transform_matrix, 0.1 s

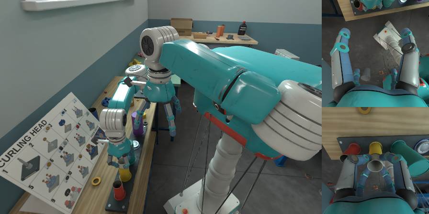R 528 -113 118, -1 0 -100, -99 -12 1, 29, tips 0 -21 123, 21 0 123, 0 22 123, -22 0 123. L 418 -24 356, 0 0 -100, -1 -100 0, 126, tips 0 73 123, 73 0 123, 0 -73 123, -73 0 123. Base. Camera 619 308 663, -44 -70 -57, -85 52 2
right matrix: 0.118 -0.993 -0.010 0.528 -0.993 -0.118 0.002 -0.113 -0.003 0.010 -1.000 0.118; gripper: 0.029; thumb: 0.000 -0.021 0.123; index: 0.021 0.000 0.123; middle: 0.000 0.022 0.123; ring: -0.022 0.000 0.123
left matrix: 1.000 -0.005 -0.002 0.418 -0.005 -1.000 0.001 -0.024 -0.002 -0.001 -1.000 0.356; gripper: 0.126; thumb: 0.000 0.073 0.123; index: 0.073 0.000 0.123; middle: 0.000 -0.073 0.123; ring: -0.073 0.000 0.123
base: 0.000 0.000 0.000

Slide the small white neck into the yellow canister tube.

right matrix: 0.117 -0.993 -0.008 0.528 -0.993 -0.117 0.010 -0.113 -0.011 0.006 -1.000 0.117; gripper: 0.015; thumb: 0.000 -0.013 0.120; index: 0.012 -0.001 0.119; middle: -0.001 0.010 0.119; ring: -0.012 -0.001 0.119
left matrix: 1.000 -0.005 -0.001 0.418 -0.005 -1.000 0.001 -0.024 -0.001 -0.001 -1.000 0.356
